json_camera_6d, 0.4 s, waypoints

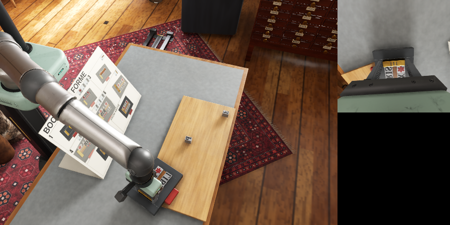R -77 274 885, 1 62 78, -81 -46 37, 63. Base. Camera 927, -3 -59 -80
{"arm": {"position": [-0.077, 0.274, 0.885], "rotation": [-0.589, 0.636, -0.498, -0.808, -0.458, 0.370], "gripper": 0.063}, "base": [0.000, 0.000, 0.000]}

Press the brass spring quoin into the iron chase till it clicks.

{"arm": {"position": [-0.078, 0.283, 0.897], "rotation": [-0.590, 0.635, -0.499, -0.808, -0.459, 0.371], "gripper": 0.054}, "base": [0.000, 0.000, 0.000]}
